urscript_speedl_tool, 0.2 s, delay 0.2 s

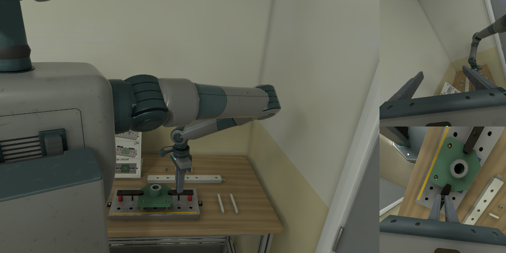R -5 717 958, 0 100 0, -37 0 93, 13. L -595 190 924, 87 7 50, 44 35 -83, 128. Base. Camera 805, 2 41 91, 100 -6 0

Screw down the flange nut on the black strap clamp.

speedl(in_tool([0.000, 0.000, 0.000, 0.00, 0.00, 0.00]), a=5) # right
rq_move(208) # right
speedl(in_tool([0.000, 0.000, 0.000, 0.00, 0.00, 0.00]), a=5) # left
rq_move(0) # left
set_base([0.000, 0.000, 0.00])
